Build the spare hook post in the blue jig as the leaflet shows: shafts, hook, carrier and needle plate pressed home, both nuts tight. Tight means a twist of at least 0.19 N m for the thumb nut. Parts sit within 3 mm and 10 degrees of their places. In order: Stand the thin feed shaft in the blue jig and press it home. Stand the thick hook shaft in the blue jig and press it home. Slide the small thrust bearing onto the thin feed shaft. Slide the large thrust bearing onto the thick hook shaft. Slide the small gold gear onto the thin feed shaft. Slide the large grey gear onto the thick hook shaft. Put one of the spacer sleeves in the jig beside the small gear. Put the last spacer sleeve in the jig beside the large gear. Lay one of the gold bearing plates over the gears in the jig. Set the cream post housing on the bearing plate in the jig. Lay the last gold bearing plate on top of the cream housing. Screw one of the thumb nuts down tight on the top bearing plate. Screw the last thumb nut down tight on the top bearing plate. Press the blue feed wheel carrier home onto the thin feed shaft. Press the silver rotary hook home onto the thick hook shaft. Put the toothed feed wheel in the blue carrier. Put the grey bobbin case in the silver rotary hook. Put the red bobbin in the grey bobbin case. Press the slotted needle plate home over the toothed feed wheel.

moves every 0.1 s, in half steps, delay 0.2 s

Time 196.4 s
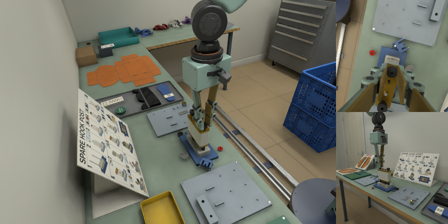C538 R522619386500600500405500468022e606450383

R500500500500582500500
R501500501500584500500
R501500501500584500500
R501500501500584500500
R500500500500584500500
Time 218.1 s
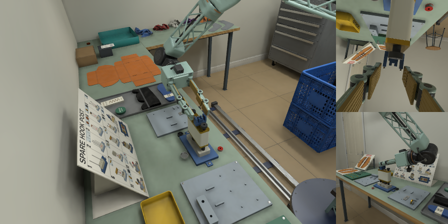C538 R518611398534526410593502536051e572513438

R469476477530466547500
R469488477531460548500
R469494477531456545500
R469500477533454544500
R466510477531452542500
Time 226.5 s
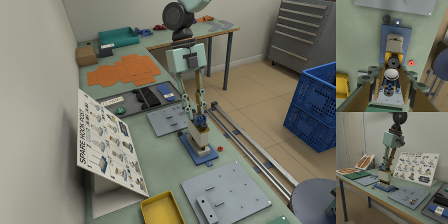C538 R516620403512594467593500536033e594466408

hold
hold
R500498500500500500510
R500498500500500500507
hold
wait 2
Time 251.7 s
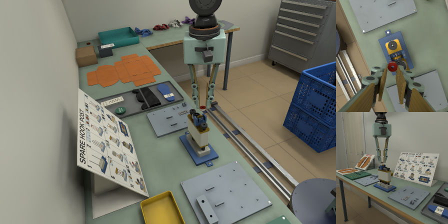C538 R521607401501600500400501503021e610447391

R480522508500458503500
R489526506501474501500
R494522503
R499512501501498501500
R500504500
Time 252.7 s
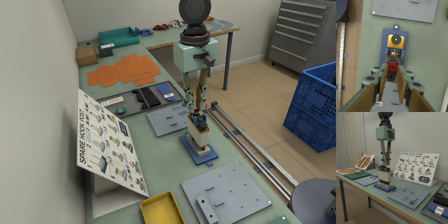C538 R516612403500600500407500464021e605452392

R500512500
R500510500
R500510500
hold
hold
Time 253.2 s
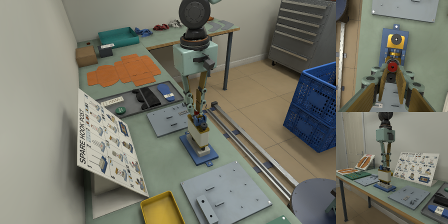C538 R516616403500600500406500465021e603453392

hold
hold
R500500500500500500510
R500500500500500500507
hold
hold
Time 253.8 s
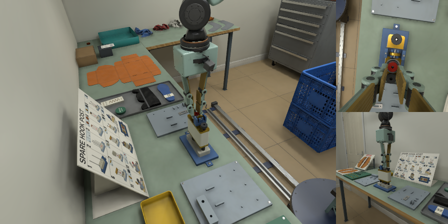C538 R516616403500600500406500465021e603453392

hold
hold
R500486500
R499474507500500500538
R493472535500498500500
R487486569
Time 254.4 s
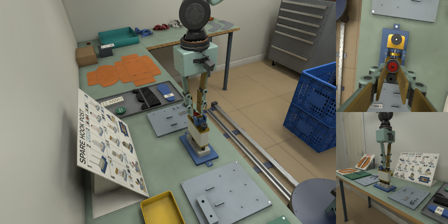C538 R516614403500600500407500465028e605452392

R483514591499498499500
R483538596500496500500
R482562592
R484572586501498501500
R484576583501498501500
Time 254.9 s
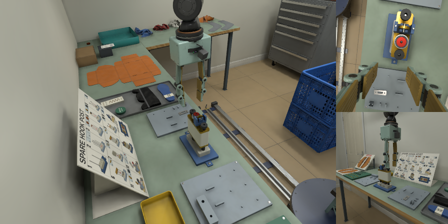C538 R512617423501600499407500462066e600459405

R484578583
R484576583503498503500
R486574582
R487566572503496503500
R490552558
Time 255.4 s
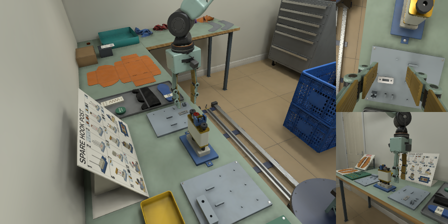C538 R508636445501600498408501461066e589474420

R492536540
R496522524
R497510511
hold
hold
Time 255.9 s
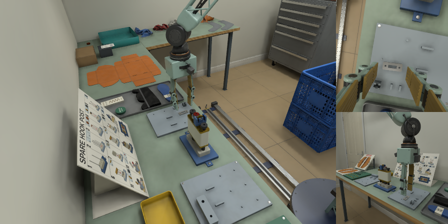C538 R506647457501600499409500459066e586481427

hold
hold
hold
hold
R500500497
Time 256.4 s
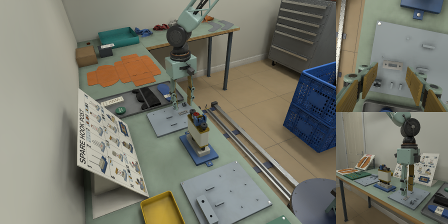C538 R506647457500600500409500459066e586481426

hold
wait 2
R500512500
R499526501
R499538501
R499538499
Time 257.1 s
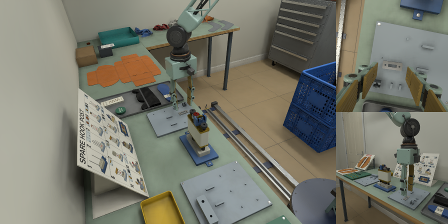C538 R506648456500600500409500459066e585483426

R499528499
R500518500501500501500
hold
R500504500
hold
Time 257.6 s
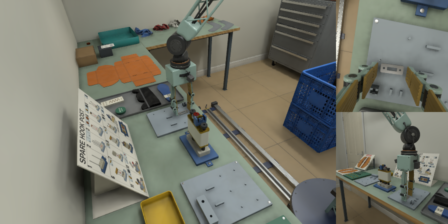C538 R506656457500600500409500459066e583486427

R500500500500500500460
R500500500500500500460
R500500500500500500460
R500500500500500500460
R500500500500500500490
R500500500500500500490
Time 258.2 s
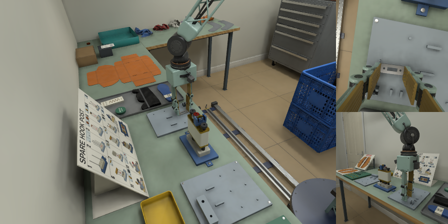C538 R506656457500600500409500459051e583486427

R500500500500500500490
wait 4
R500486497
R501470493
R506448472
R510434450
R514424432501502499500
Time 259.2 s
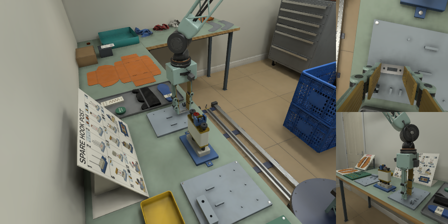C538 R506650454499600500409499459051e585482425

R517422424
R517422421497502497500
R517422421497502497500
R517422421
R517422421497502497500
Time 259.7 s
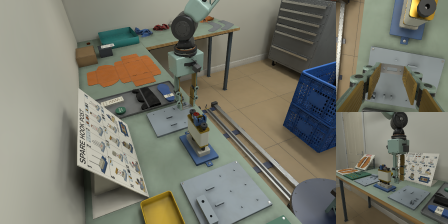C538 R511630435498600501408499461051e595465411

R518426419
R518430414497502497500
R520446407
R520460401497504497500
R517478409
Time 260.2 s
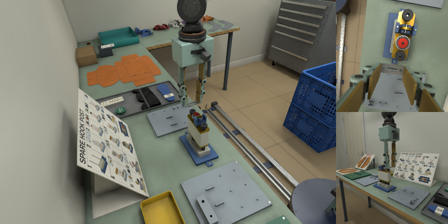C538 R516611412499600501407499462051e606451396

R516488425497502497500
R511500449
R506508469
R501508487
hold
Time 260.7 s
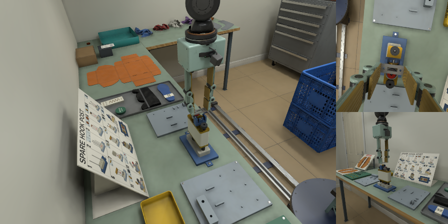C538 R519609395500600501407500464051e609448387

hold
hold
R501506499
R501512499
R500514497501500501500
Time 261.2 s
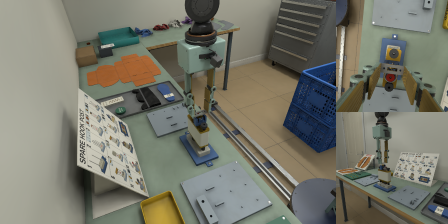C538 R519609395500600500407500464051e609448387

R499512499
R500512500
R500514500
R500514500
R500518500
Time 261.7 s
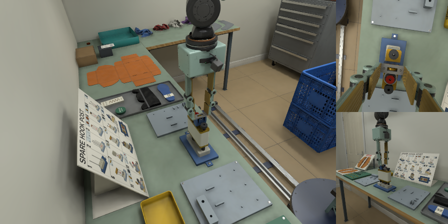C538 R519612394499600501407500464051e608449387

hold
hold
R500510500
R500504500500500500510
R501502499500500500507
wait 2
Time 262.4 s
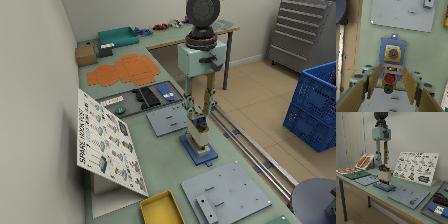C538 R519612394499600500407499464059e608449387

hold
hold
R500492500500502500500
R500486500500508500500
R500488500500524500500
R500496500500542500500
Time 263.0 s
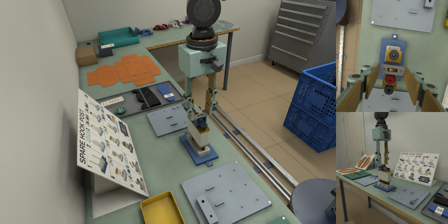C538 R519611394499600500406499465058e608448387

R499500499499556499500
R501500499499562499500
R501500499500564500500
R501500499500564500500
R500500497500562500500
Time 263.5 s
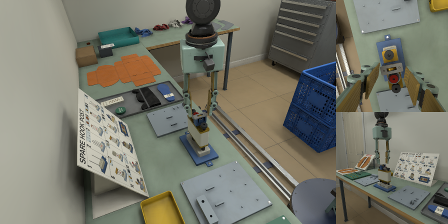C538 R519610394500600500400500509058e609448387

R499502499500562500500
R501500499500564500500
R500500500500564500500
R500500500500562500500
R501500499500560500500
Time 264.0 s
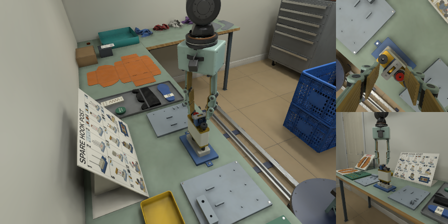C538 R520610394500600500422500563058e608448386

R501500499500552500500
R500500500500542500500
R500500500500528500500
R500500500500516500460
R500500500500506500460
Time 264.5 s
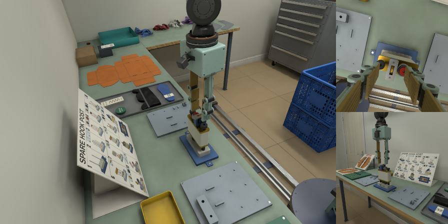C538 R520610394500600501460500592058e609448386

R500500500500502500460
R500500500500500500465
hold
hold
hold
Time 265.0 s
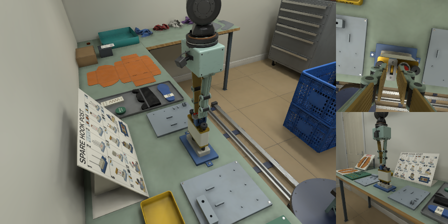C538 R520610394500600501464499593010e608448386

R500508500
R500516500
R500522500
R501522499
R500530500
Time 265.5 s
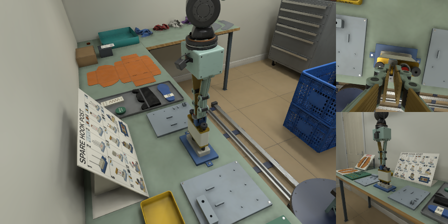C538 R520612394500600501464499593010e608449386

R501534501499500499500
R500534500499500499497
R500534500500500500509
R501534499500500500500
hold
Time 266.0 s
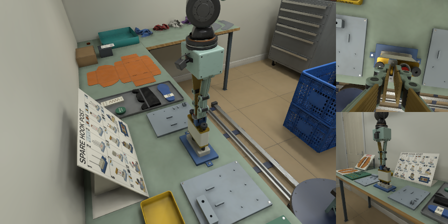C538 R520612394500600500464500593010e607449387

hold
hold
R500520500
R500504500500500500540
R500476500500500500540
R501442499500500500540
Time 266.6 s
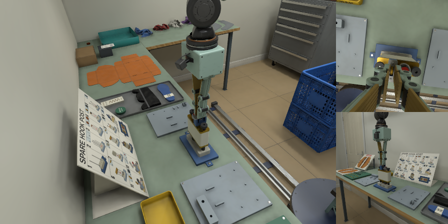C538 R520612394500600500464500593017e608449387

R501412499500500500528
R500400500
R500410500
R500426500
R500450500
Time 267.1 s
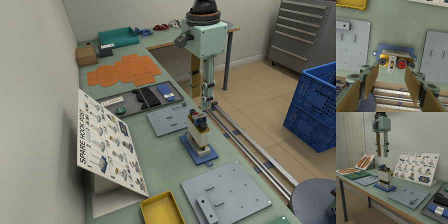C538 R520592394499600500464499593060e618441386

R497468500
hold
R500498500
hold
hold
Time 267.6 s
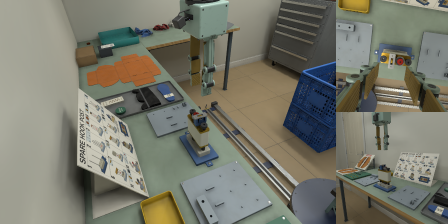C538 R520584394500600500464500593060e621439386

hold
hold
hold
hold
hold
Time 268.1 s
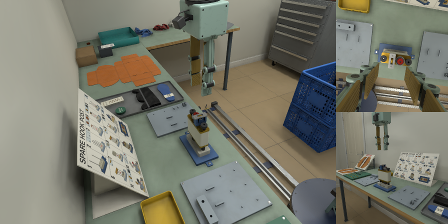C538 R520584394500600500464500593060e621439386

hold
hold
hold
hold
hold
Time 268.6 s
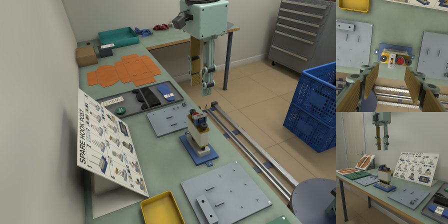C538 R520584394500600500464500593060e621439386

done
